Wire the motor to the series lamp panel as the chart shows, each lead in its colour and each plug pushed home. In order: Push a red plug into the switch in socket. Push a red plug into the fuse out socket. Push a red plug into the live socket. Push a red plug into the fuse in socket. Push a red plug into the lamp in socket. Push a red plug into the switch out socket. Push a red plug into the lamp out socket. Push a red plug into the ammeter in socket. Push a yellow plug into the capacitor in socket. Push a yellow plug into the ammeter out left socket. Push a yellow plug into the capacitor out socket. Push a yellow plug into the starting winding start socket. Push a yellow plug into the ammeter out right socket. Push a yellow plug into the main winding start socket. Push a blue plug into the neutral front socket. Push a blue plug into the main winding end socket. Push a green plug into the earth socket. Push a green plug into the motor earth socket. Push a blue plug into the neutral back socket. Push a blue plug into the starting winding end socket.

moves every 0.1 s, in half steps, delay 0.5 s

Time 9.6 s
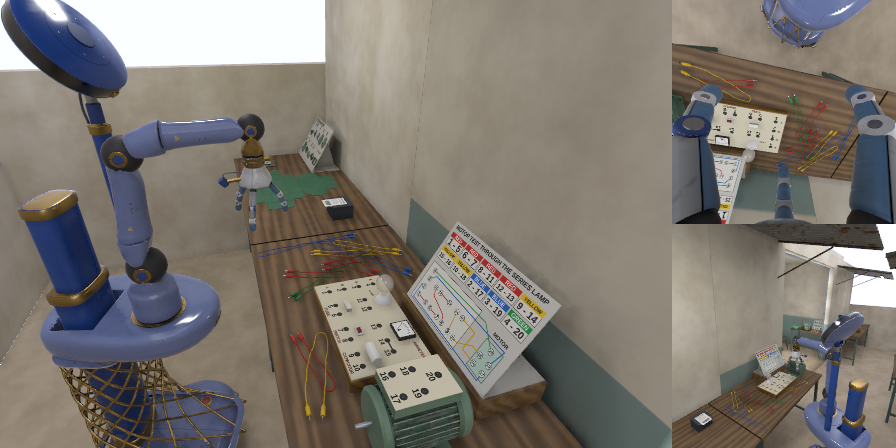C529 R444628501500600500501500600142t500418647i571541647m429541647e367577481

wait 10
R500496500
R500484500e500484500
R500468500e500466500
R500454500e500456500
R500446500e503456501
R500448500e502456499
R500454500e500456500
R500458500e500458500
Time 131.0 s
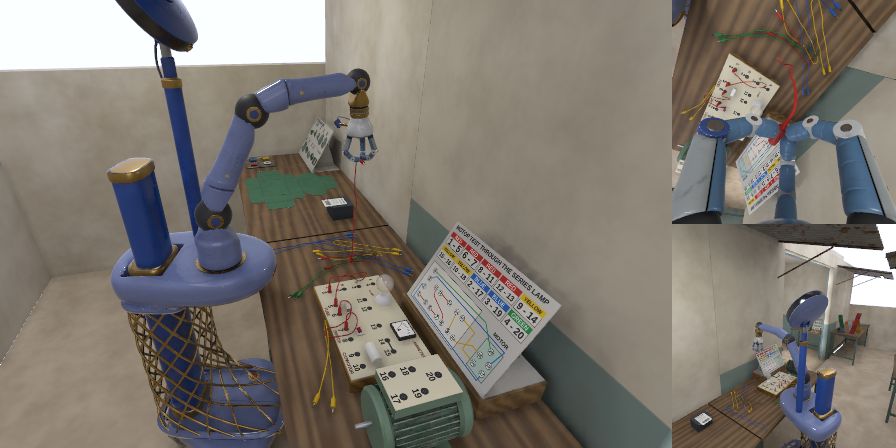C529 R523607552508600503593491537007t500485632i508506631m495508629e443561525

R500518500499502503500
R500520496504502500500
R501530488510502497500
R497552477517504493500
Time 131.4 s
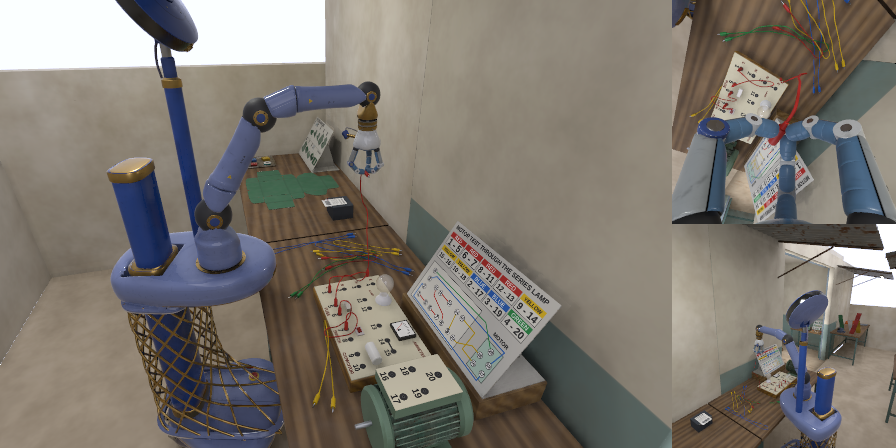C529 R526615547502600501595498532007t500485632i508506631m495508629e447563526

R496576468524504490500e468480474
R496598459532506488500i497496497m502489495
R495610453535508486500t500508497i488493490m506495497
R496618450538508486500t500505500i489496491m506497498
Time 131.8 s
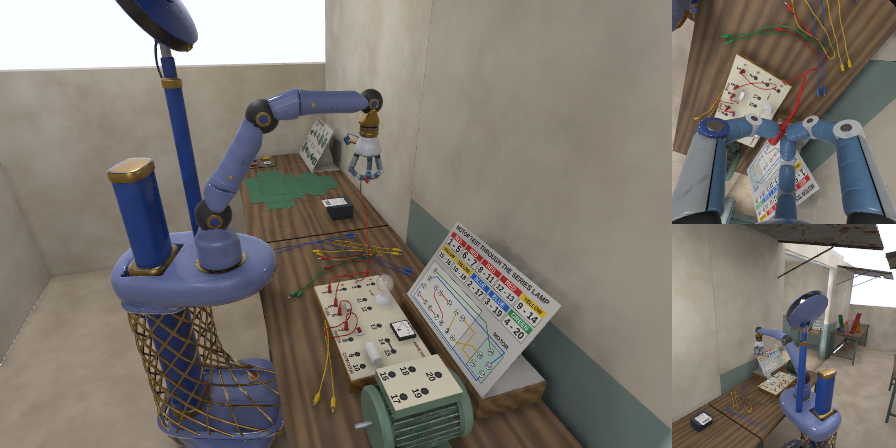C529 R526620546501600502595499531007t500485632i508506632m495508629e447563525

R494620451538508486500t500497505i501503501m496502505
R496622450538508486500t500497504
R495620448538506486500
R495620448538506486500i501501501
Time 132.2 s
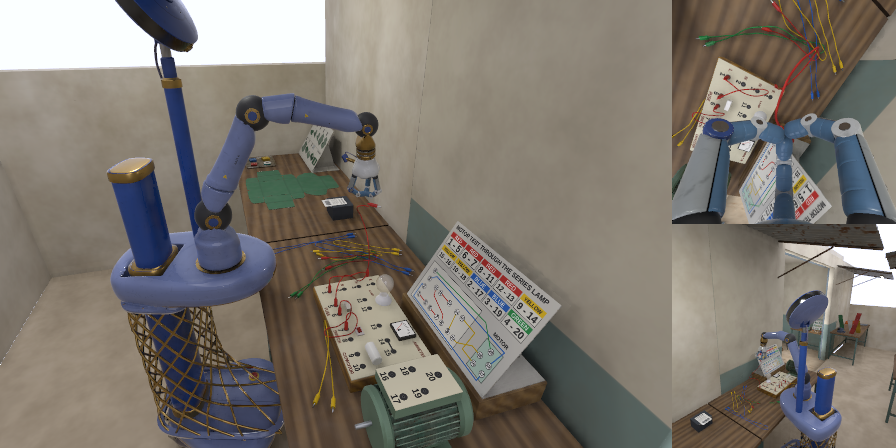C529 R526638540508597521596487526000t500492627i509503632m495503627e442559518

R497620452539508488500e575568412
R498620454539508488500
R497616456536506487500
R497600461531504490500
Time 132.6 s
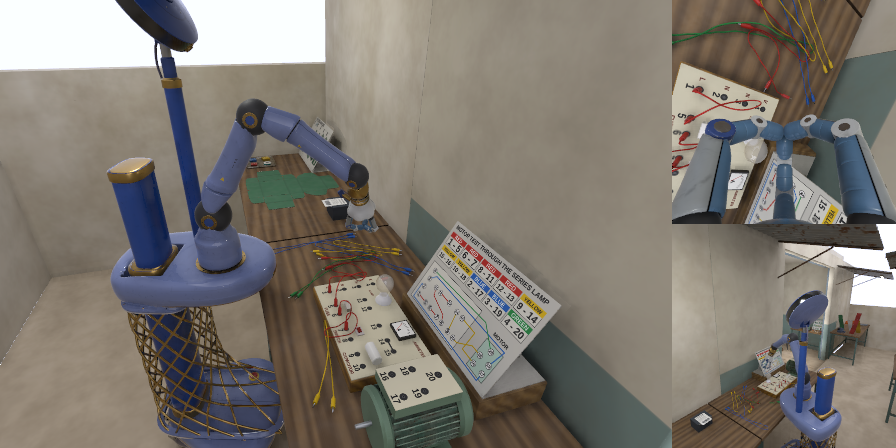C529 R525661532517589543595474516003t500490632i509505631m493505631e447561510

R497580470523504492500
R498552483515502494500
R499528494
R499512498502502499500
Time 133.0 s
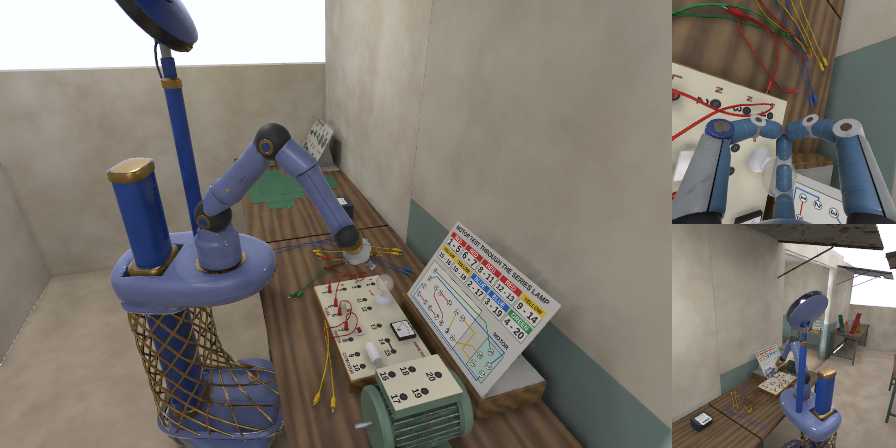C529 R525689521527570566593463501005t500489633i509506632m491505632e465581487

hold
R500500500500500500500
hold
hold
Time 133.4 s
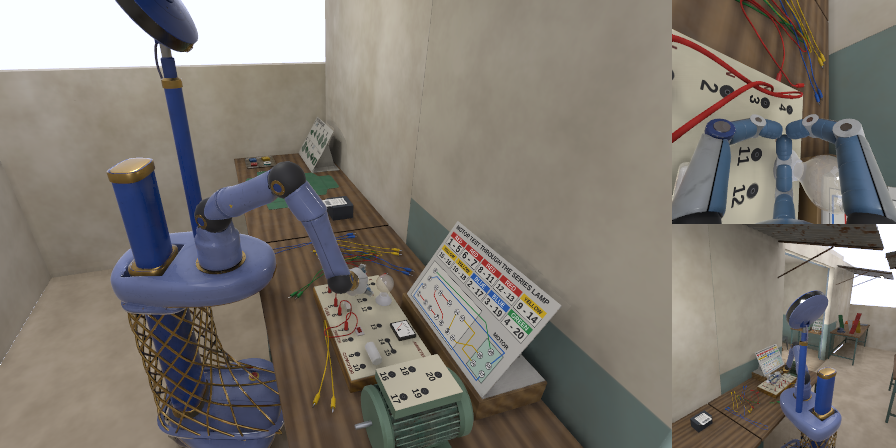C529 R525703516531558576591459494005t500489633i509506632m491505632e471595476

R500504500488500504500
R498510501478500510500
R496516502466500516500
R493520504454500520500
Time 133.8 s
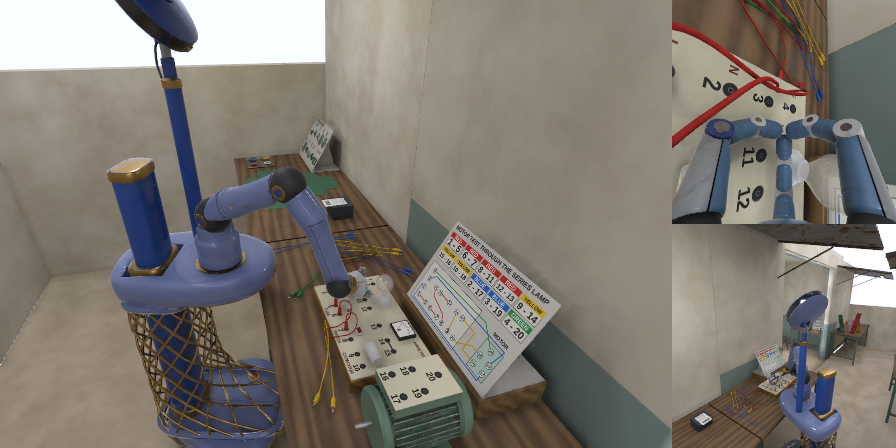C529 R525704516531557576591459493005t500489633i509506632m491505632e471595475

R492520511448498521500
R490518519445496520500
R481516528446492518500
R476514536448486514500
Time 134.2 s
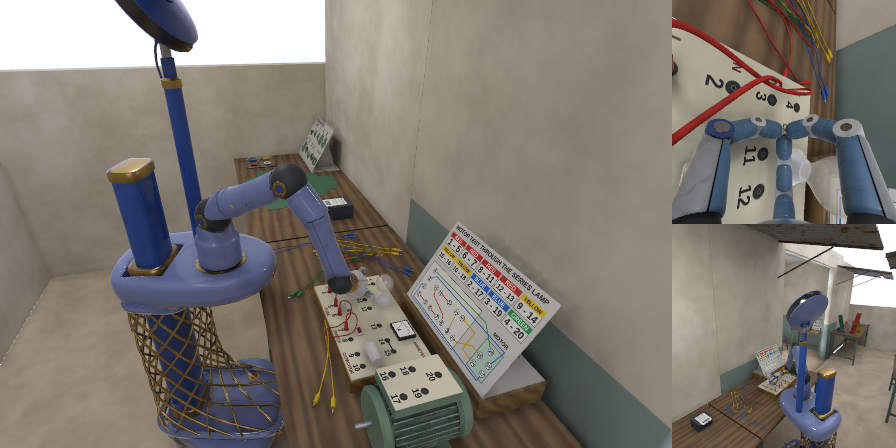C529 R524706516528566569593463498005t500489633i509506632m491505632e472591482

R474508541454478511500
R472504542462472509500
R468502542469468505500
R465500541473466505500
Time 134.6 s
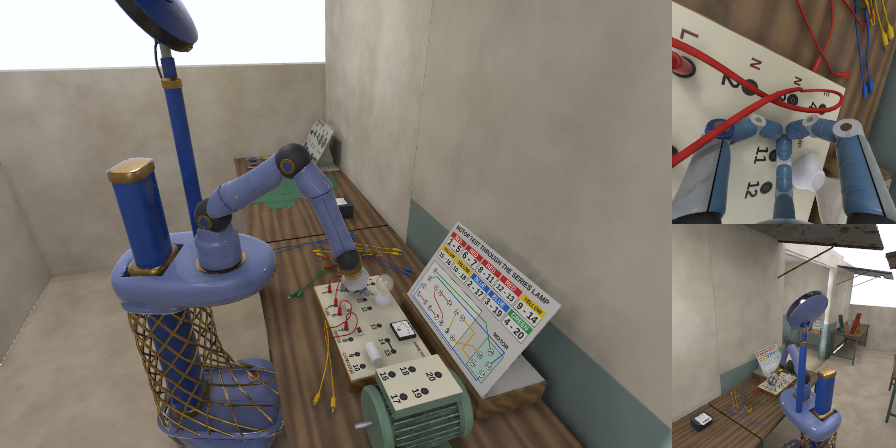C529 R522711518516590541597478511005t500489633i509506632m491505632e473584505

R464500539479464507500
R462502536485462506500e477502562
R460504531490460503500e480496538
R458504527496460500500e482490514
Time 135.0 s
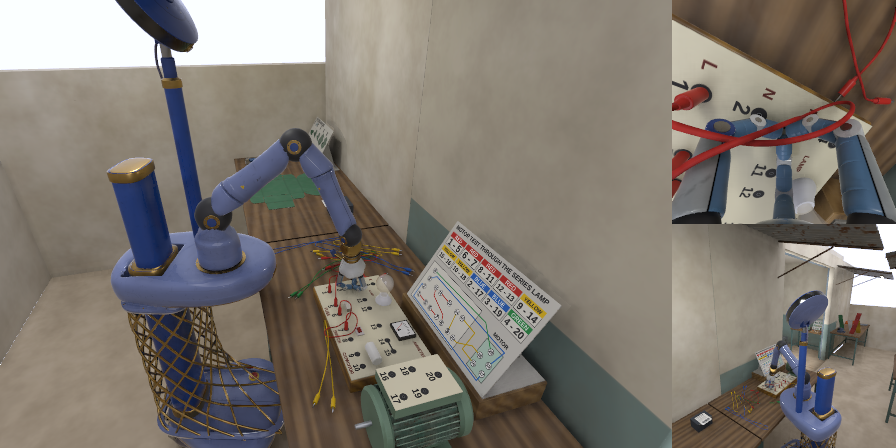C529 R516713525505599514594490532005t500489633i509506632m491505632e470582528

R456504524498460501500
R454506520499460503500
R453506514501460502500
R452508508500462500500
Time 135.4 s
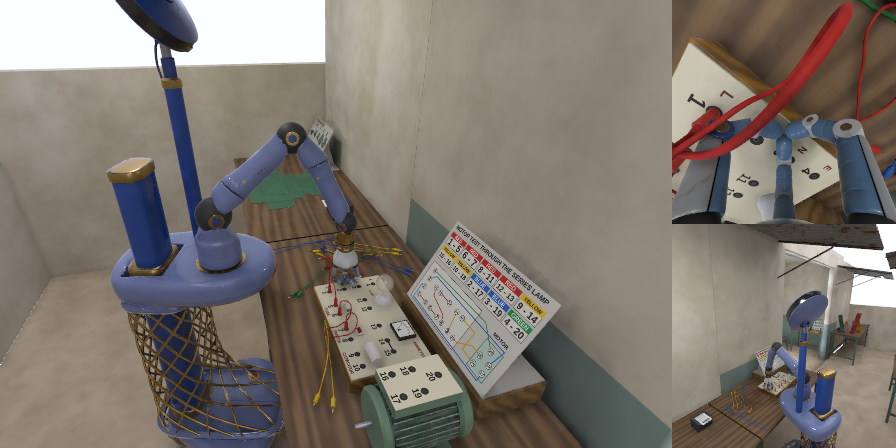C529 R508714533500600501582499557005t500489633i509506632m491505632e465582540

R456504503500464500500
R461496503500468500500
R478480501501476502500
R495464498501486502500
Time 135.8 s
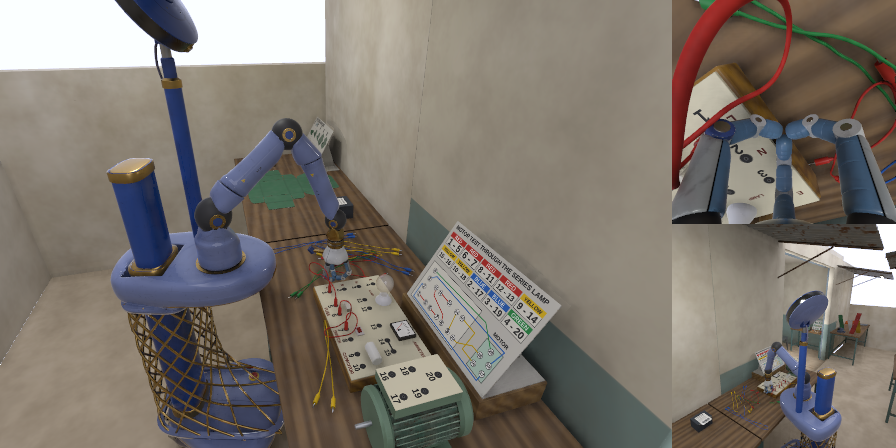C529 R498715538500600500561500579005t500489633i509506632m491505632e462579540

R504454498500490500500
R506452499500490500500
R506450499500490500500
R508452498498492501500
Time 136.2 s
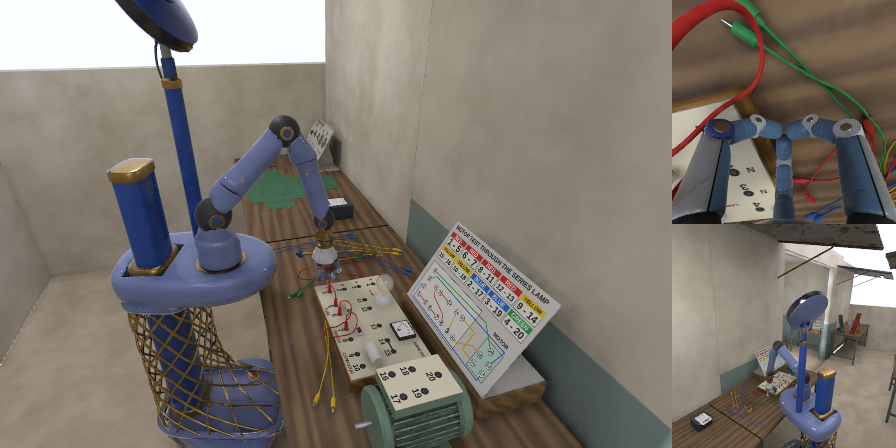C529 R490715538500600500542500591005t500489633i509506632m491505632e461577538

R506460499498494501500
R504472500500496500500
R502486499
hold
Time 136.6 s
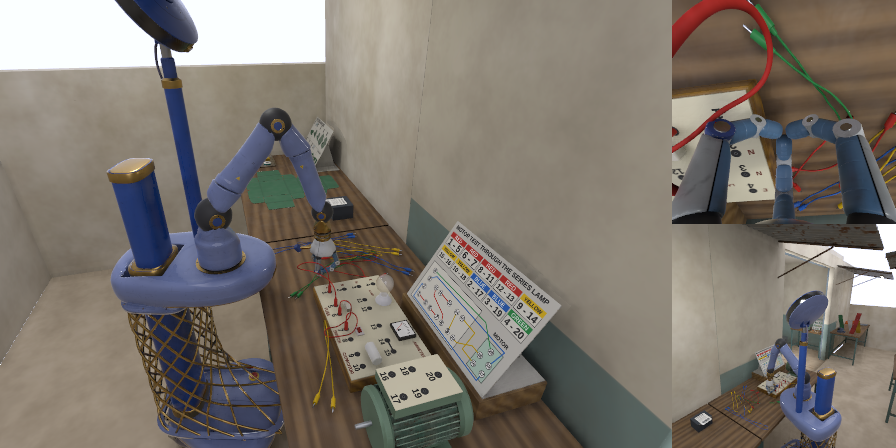C529 R490705538500600500532499595005t500489633i509506632m491505632e452569535

hold
R514498506499492503500t500497500i502501501m497502501
R531496511500482500500t500492500i507504501m492504501
R555500518500468500500t500489500i509505500m490505500e526520511
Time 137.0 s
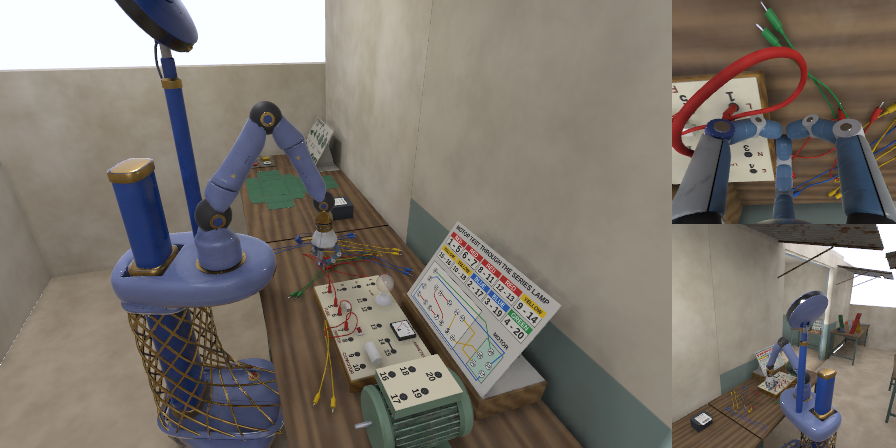C529 R491698538501600500528500596005t500489633i509506632m491505632e448566534

R578508527500458500500t500492500m493504500
R598520536500446500500
R611530538500438500500i502501500
R616536538502434499500
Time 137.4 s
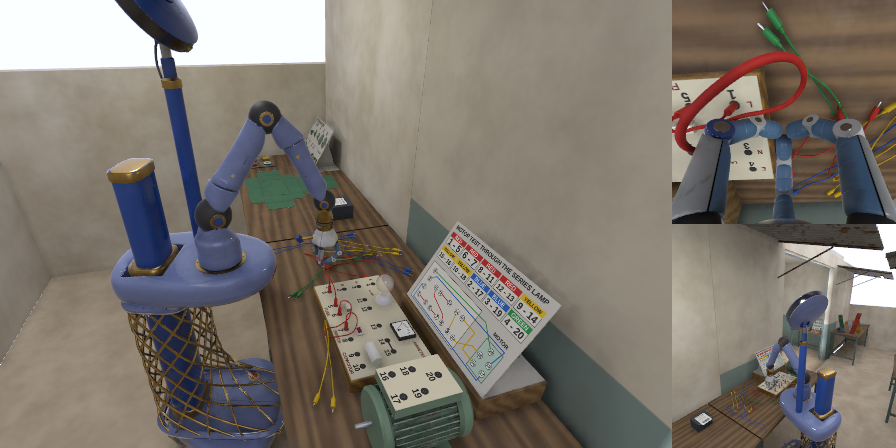C529 R493697539500600500524500597009t500487633i510506633m490506633e449567534

R616540540502434499500
R616540540501436497500e568592504
R612542540501438497500e562600506
R595540533503448496500e552596504
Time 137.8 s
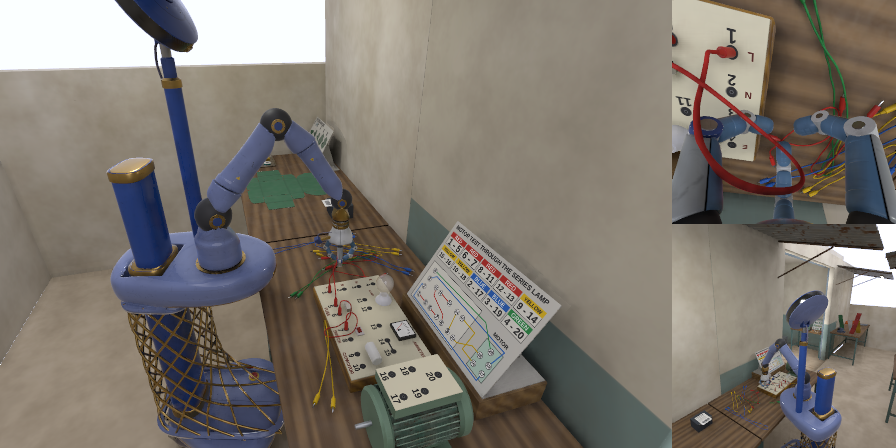C529 R511700545499600499490501599027t500478633i518511632m482511633e462577537

R574536524503458496500e541586501
R547526516501474497500
R524516507501486497500
R511508503
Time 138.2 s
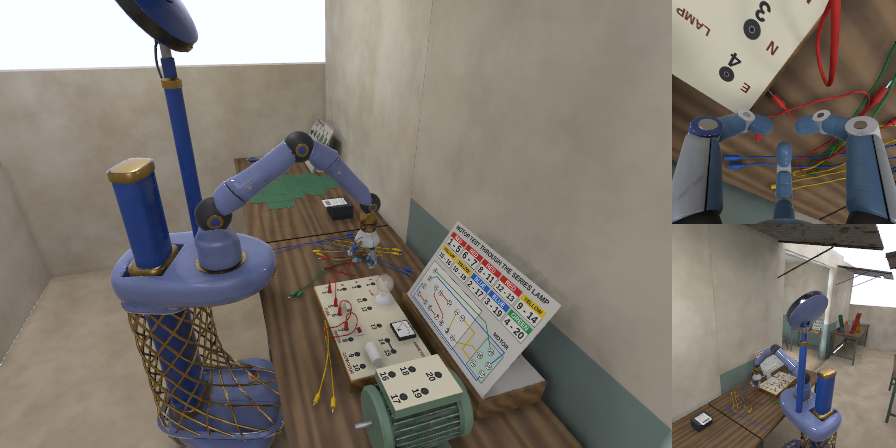C529 R535708554499600499445500583028t500478633i519511633m481511633e477597538

hold
R501502502
hold
hold
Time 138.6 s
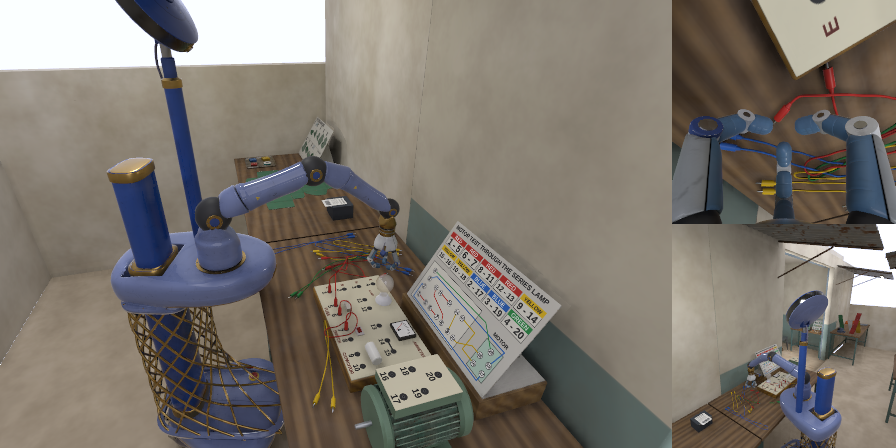C529 R549715558499600499425500566028t500478633i519511633m481511633e483612538

hold
R495508498500498500500
R490520498500496500500
R485532497502494499500
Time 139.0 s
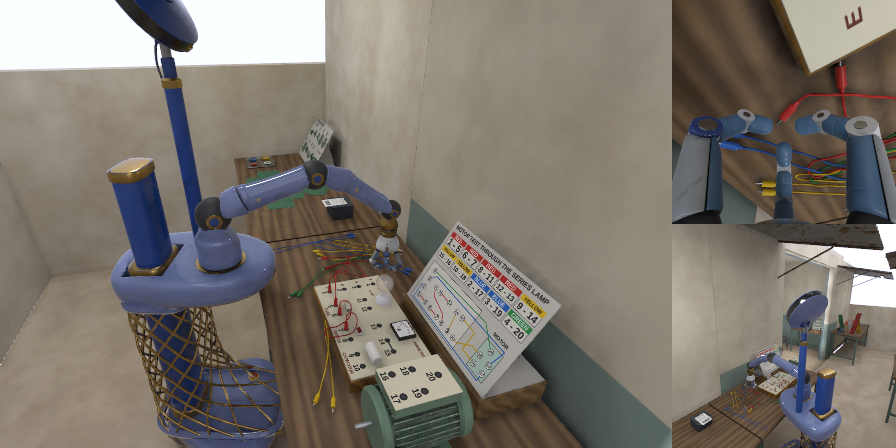C529 R550716559500600499424500565028t500478633i519511633m481511633e483612538

R483540498502494499500
R487538498
R493532499500498500500
R496522500500498500500
R497516499
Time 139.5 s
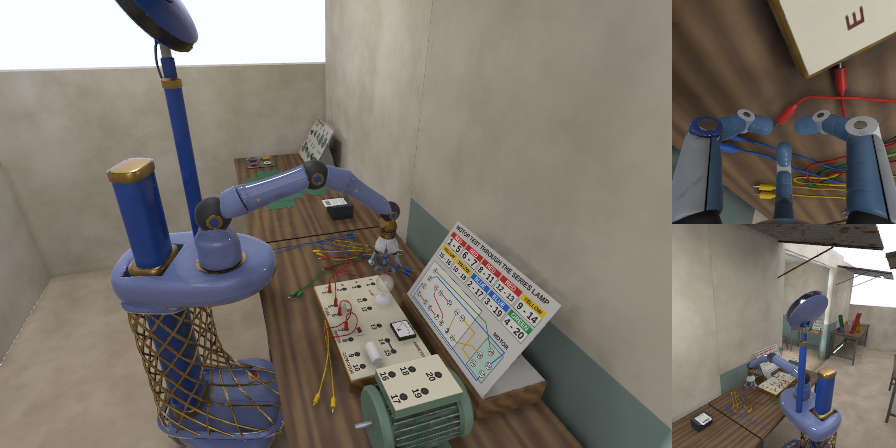C529 R549719559500600499423500563028t500478633i519511633m481511633e483613538

R500508500
hold
Rm499500501
hold
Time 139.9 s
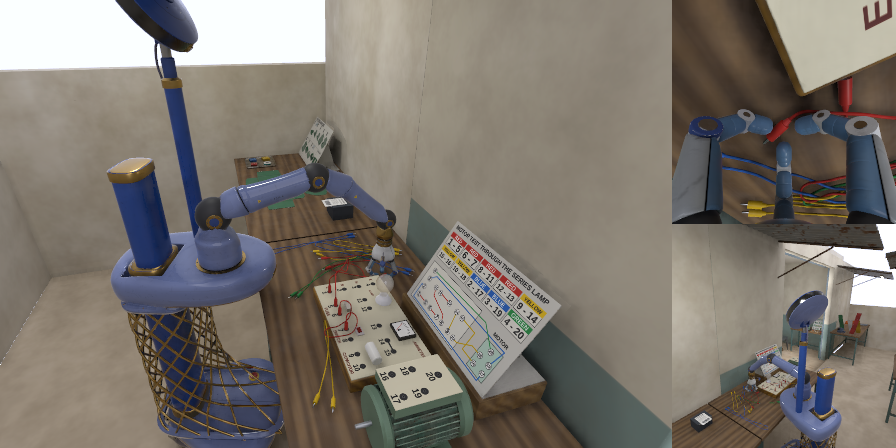C529 R546726558500600500421500561028t500478633i519511633m481511633e484616538

Rt500503501i498499501m501499501
Rt500508501i493496501m506496501
R499504498t500503500i497498500m503498500
Rt500506496i491495494m510494494
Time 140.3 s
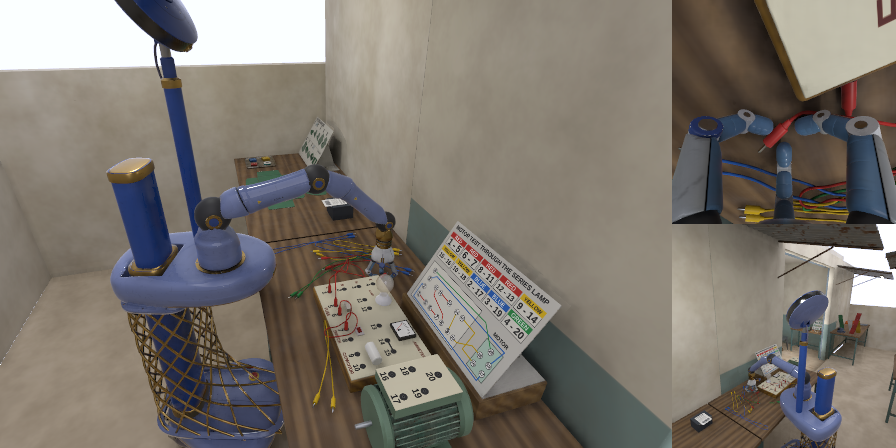C529 R546727558500600500421500561027t500478632i519511632m482511632e484616538

Rt500513491i483490486m518490486
R500502500t500517488i479488481m521488481
Rt500515491i483489486m516489486
Ri486489489m512490490
Rt500511495i490492493m508492494
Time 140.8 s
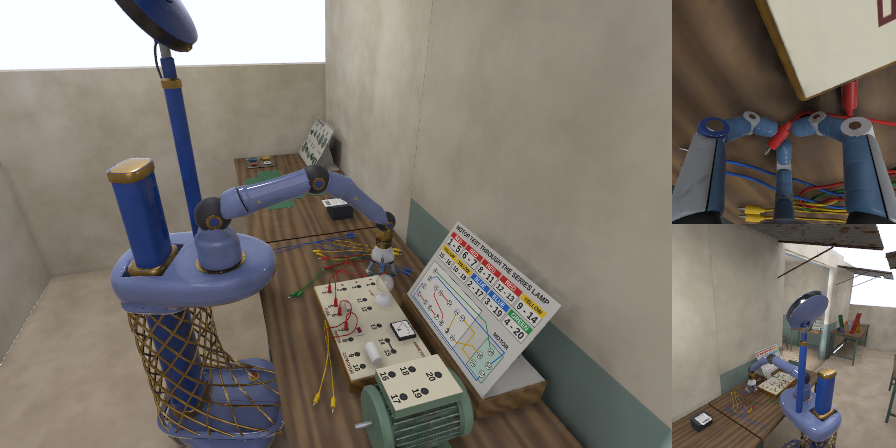C529 R546727558500600500421500561018t500483632i515508632m485508632e484616538

R500498500
R500496500t500512493i489491491m510492492
R500490500t500511493i490491491m509492492
R500478500i491491491m508492492
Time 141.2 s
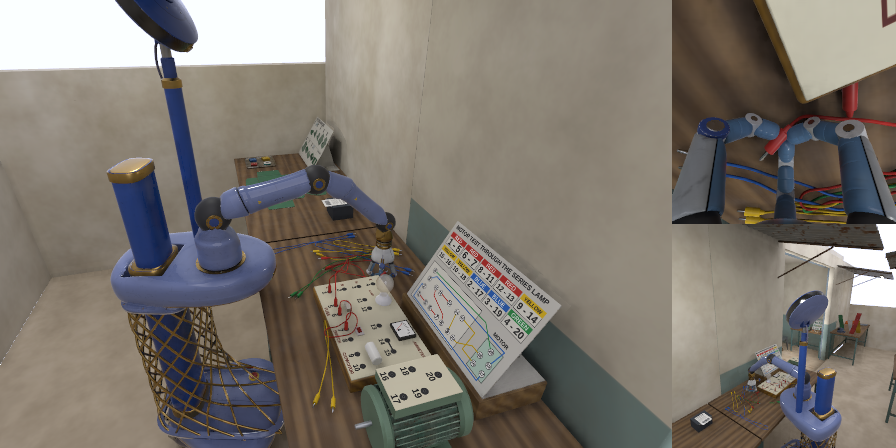C529 R546727558500600500421500561007t500486630i508507628m494506627e484616538

R500456500i491492492
R500438500t500510493m508493493
R500440500
R499454498i492492492
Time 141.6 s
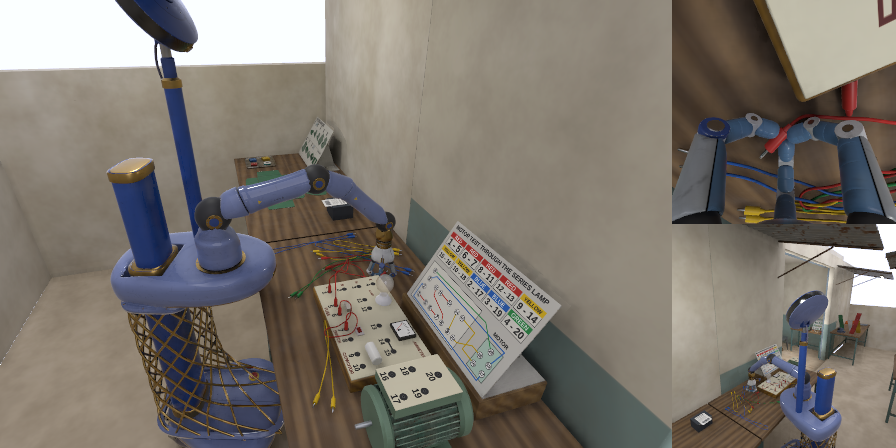C529 R546727558500600500421500561007t500486631i508508629m494507628e484615538

R500476500
R500492500
hold
hold
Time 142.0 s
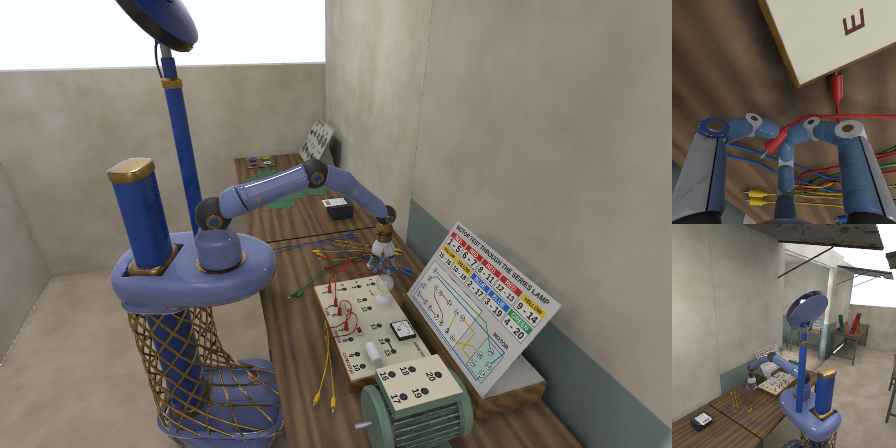C529 R546717558501600500421500561007t500486631i508508629m494507628e482608537

R498494501500502500500
R496486502500506500500
R493474504500510500500
R490464503500514500500
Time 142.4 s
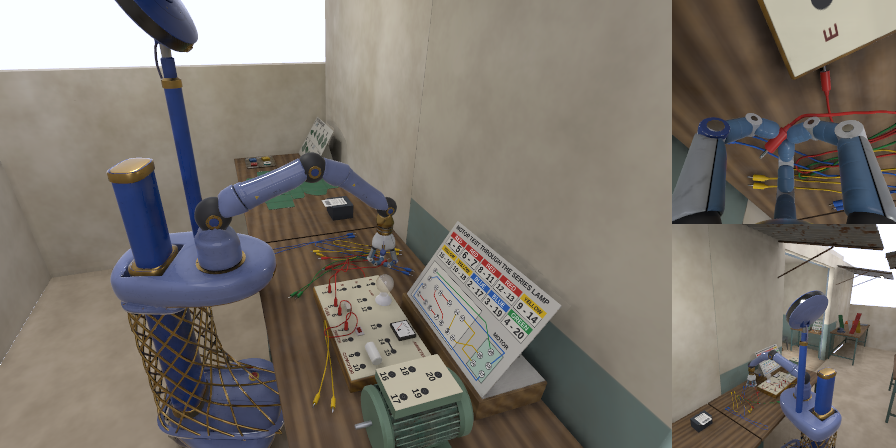C529 R546712558500600500421500561007t500486631i508508629m494507628e481606536

R488450504500520500500
R485440506501524502500
R482428509501530502500t500511493i491491491m509492492
R478418510498534501500
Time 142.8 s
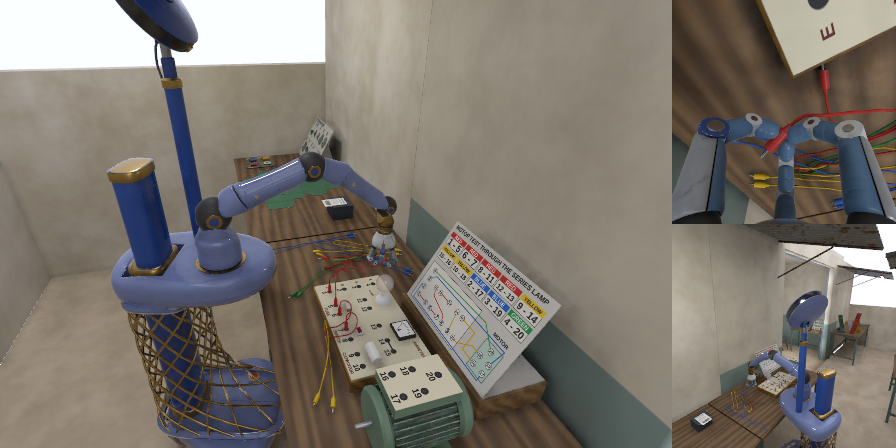C529 R546710558500600500423500563007t500486631i508508629m494507628e480603537

R473404510498538501500t500513491i489490489m510491490e456442515
R473394512500542500500t500514490i487489487m512490488
R468392512501544502500t500515489i486488486m513489487
R465390512499546503500
